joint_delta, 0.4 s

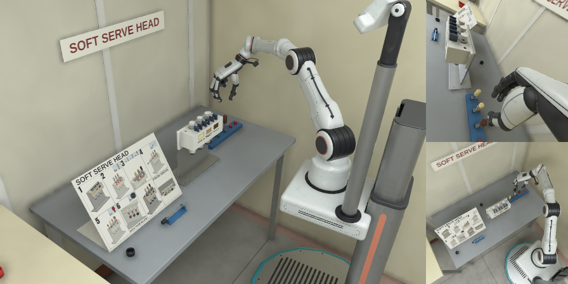R joints 38 46 58 13 88 -117, 689 -313 252, -1 2 -100, 73 68 1, 38, tips 21 37 177, 34 96 178, 9 96 178, -14 57 94, -30 55 85. Torso joints 528. Base. Camera -150 1302 1128, 41 -74 -53, -87 -50 1

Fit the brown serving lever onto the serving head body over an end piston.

R519528547575340576499t499500500i500500500m500500500r500501499l500500500 B500500500
